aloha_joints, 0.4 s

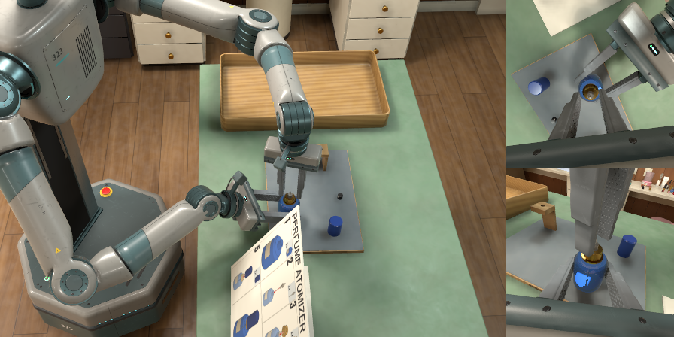R joints 42 31 -61 105 -154 41 29, 705 -10 46, 67 58 -47, 66 -76 0, 55. L joints 81 8 -80 69 -102 94 -24, 703 -11 115, 2 -1 -100, -99 -11 -2, 34. Torso joints 695. Base. Camera 946 -913 1342, -23 59 -77, 93 37 1
[1.421, 0.137, -1.390, 1.201, -1.788, 1.643, -0.417, 0.27, 0.737, 0.542, -1.061, 1.827, -2.695, 0.717, 0.508, 0.43, 0.695, 0.000, 0.000, 0.000]

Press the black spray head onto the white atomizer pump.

[1.406, 0.267, -1.326, 1.353, -1.861, 1.547, -0.187, 0.27, 0.738, 0.541, -1.062, 1.824, -2.692, 0.716, 0.507, 0.35, 0.694, 0.000, 0.000, 0.000]
